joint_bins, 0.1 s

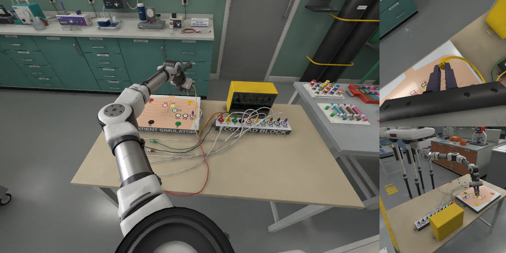R joints -23 90 93 61 -96 -55 5, 978 -168 959, 39 -38 -84, -66 -75 3, 11. Torso joints 680. Base. Camera 247 -18 1470, 66 -15 -74, -22 -98 0

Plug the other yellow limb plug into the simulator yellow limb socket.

131 124 131 124 130 134 127 0 130 128 128 128
